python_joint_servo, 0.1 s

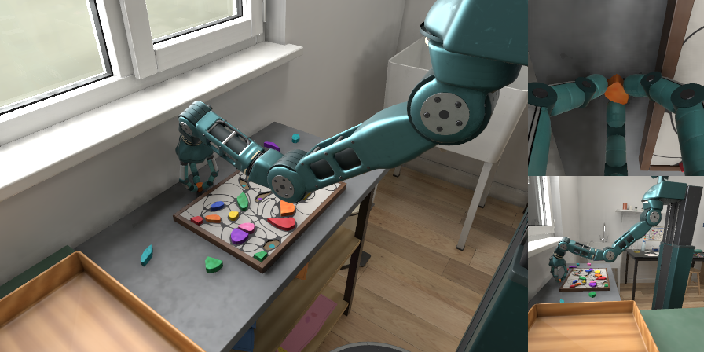R joints -4 42 69 -21 -77 -149, 650 -1 805, 0 0 -100, -87 48 0, 17, tips 0 -18 152, 14 8 152, -14 8 152. Torso joints 574. Base. Camera -17 576 1447, 49 -65 -58, -80 -60 -1
arm.servo_j([-0.063, 0.726, 1.208, -0.360, -1.337, -2.597])
arm.gripper.move(0.017)
arm.move_thumb(0.000, -0.018, 0.152)
arm.move_index(0.014, 0.008, 0.152)
arm.move_middle(-0.014, 0.008, 0.152)
torso.move(0.574)
base.move(0.000, 0.000, 0.000)

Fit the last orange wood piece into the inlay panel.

arm.servo_j([-0.067, 0.680, 1.403, -0.354, -1.475, -2.646])
arm.gripper.move(0.002)
arm.move_thumb(0.000, -0.016, 0.151)
arm.move_index(0.011, 0.006, 0.150)
arm.move_middle(-0.011, 0.006, 0.150)
